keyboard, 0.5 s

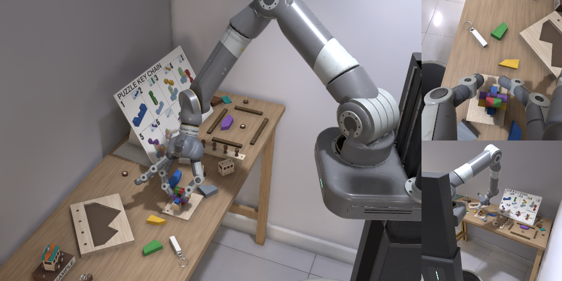R -102 1075 1167, -18 80 -57, -96 -1 29, 25, tips 0 -26 176, 30 120 161, 0 22 177, -30 123 158. Base. Camera 1164, 0 60 80, 100 0 0

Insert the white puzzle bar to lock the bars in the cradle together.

> a5 f7 s51 i16 q10 l3 x1 thumb 0 -2 2 index 0 2 -2 middle 0 6 3 ring 0 4 -3
